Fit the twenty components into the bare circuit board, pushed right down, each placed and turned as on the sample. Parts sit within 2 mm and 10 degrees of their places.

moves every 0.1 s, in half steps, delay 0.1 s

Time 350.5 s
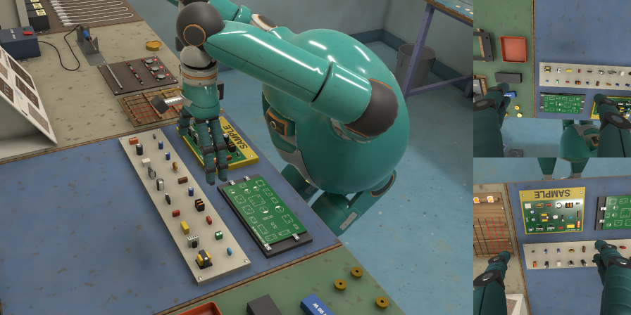C537 R482652530500600500546500411126t500425646i512574647m488574647e452608596 L491630431500600500453500588126t500575645i512426647m488426647e560600425

hold
B497498499
B491492495
B482484490
B474476485
B468471482
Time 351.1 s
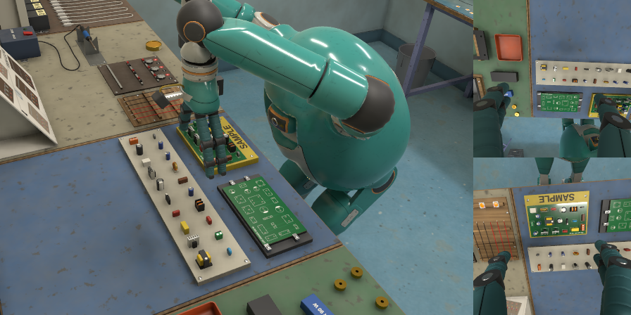C537 R484652537500600501544501410126t500425646i512574647m488574647e455608603 L491630438500600500455500589126t500575645i512426647m488426647e560600430

B466469481
B466470481
B469473482
B474477485
B481483489
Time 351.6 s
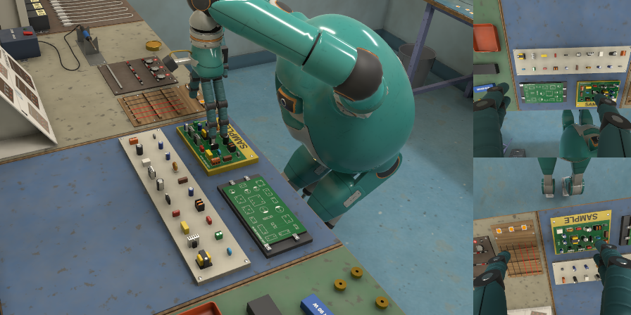C537 R492652566500600500538500408126t500425646i512574647m488574647e467608632 L492630467500600500461500592126t500575645i512426647m488426647e560600453

B490491494
hold
hold
hold
hold
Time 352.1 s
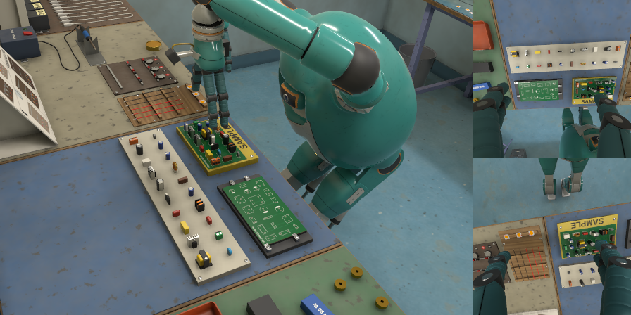C537 R493652571500600500537500407126t500425646i512574647m488574647e471608641 L493630472500600500463500593126t500575645i512426647m488426647e561600460

hold
hold
hold
L496508507500502500500t500495500i500505500m500505500
L489518521500508500500t500488500i500512500m500512500
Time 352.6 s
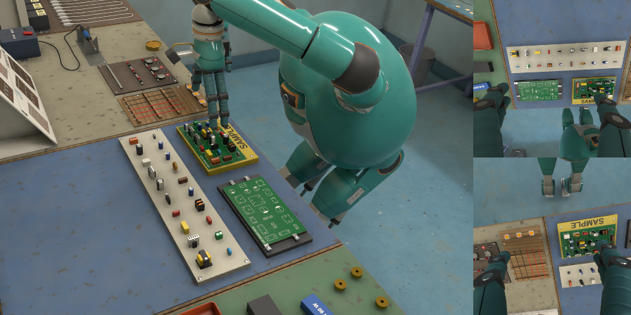C537 R493652572500600500537500407126t500425646i512574647m488574647e471608641 L493630472500600500463500593126t500575646i512426647m488426647e561600460

L474540547499518502500t500488500i500512500m500512500
L459562573498526504500t500490500i500511500m500511500
L448578590498532504500t500493500i500511500m500511500
L444584599496536503500t500495500i500511500m500511500e442506527
L444586604496538504500t500495500i500511500m500511500e434508534
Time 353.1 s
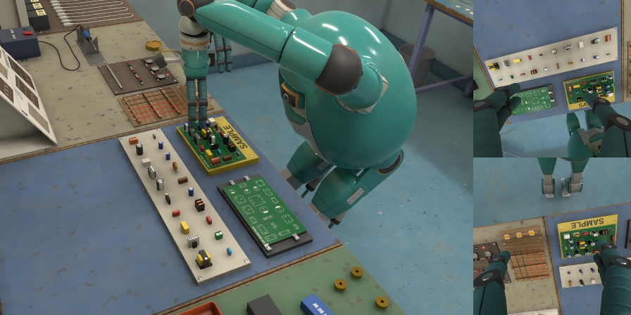C537 R493652572500600500537500407126t500425646i512574647m488574647e471608641 L483645490498600499484501599096t500559646i512445647m488445647e553602462

L444588604497538505500t500494500i500511500m500511500e429514539
L444590604498536504500t500492500i500511500m500511500e424522545
L444588604498536504500t500491500i500511500m500511500e420526554
L444586604496538503500t500491500i500512500m500512500e421532559
L444584599496536504500t500491500i500512500m500512500e422536566
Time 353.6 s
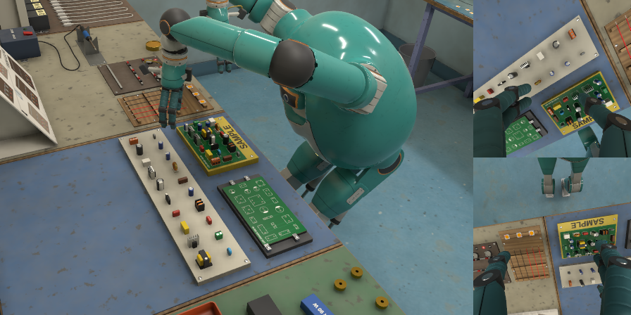C537 R493652572500600500537500407126t500425646i512574647m488574647e471608641 L468669518494600496519505598069t500548646i512462647m488462647e533606474

L451578590496532504500t500492500i500512500m500512500e435536564
L460564572498526504500t500491500i500513500m500513500e451532554
L476540544499516502500t500489500i500513500m500513500
L488516519t500488500i500512500m500512500
L497504505t500487499i500506499m500506499
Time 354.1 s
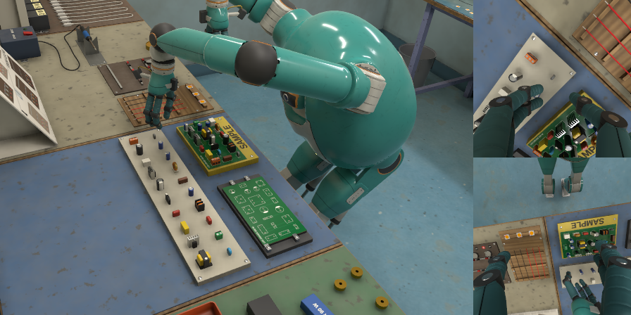C537 R493652572500600500537500407126t500425646i512574647m488574647e471608641 L458685536491599495541508591036t500533646i512480647m488480647e518615489

Lt500486499i500505499m500505499
Lt500487500
L500500500500502500500t500495498i500506498m500506498
Lt500498500i500501500m500501500
L500500500500500500500t500495498i500502499m500502499
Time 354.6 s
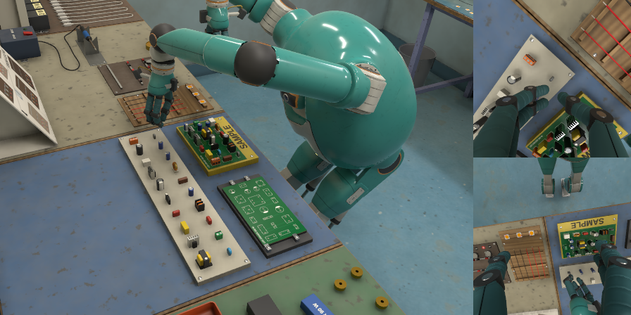C537 R493652572500600500537500407126t500425646i512574647m488574647e471608641 L458685537491599495541508591012t500517645i512488646m488488646e517615490

Lt500487495i500507497m500507497
Lt500500501i500499501m500499501
Lt500497500i500503500m500503500
Lt500506503i500496502m500496502
Lt500503501i500496501m500496501
hold
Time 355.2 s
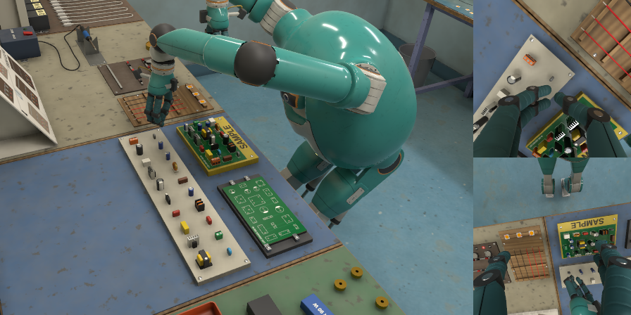C537 R493652572500600500537500407126t500425646i512574647m488574647e471608641 L458685537491599495541508591006t500513645i512490646m488490646e517615490

Lt500501501
L496506498
L492512498
L487522498
L487526498499500502500
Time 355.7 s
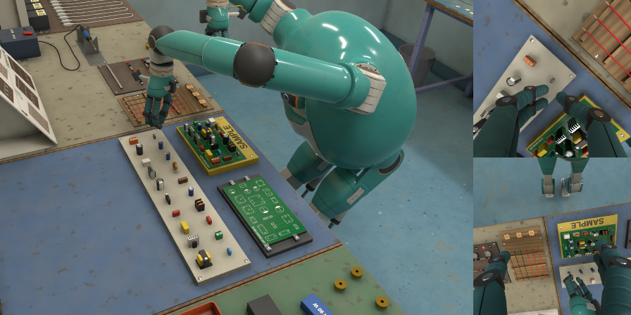C537 R493652572500600500537500407126t500425646i512574647m488574647e471608641 L457687536491599495541508591011t500515646i512487646m488487646e517616490

L489530499
L494530499
L497524501
L500516500
L500508500
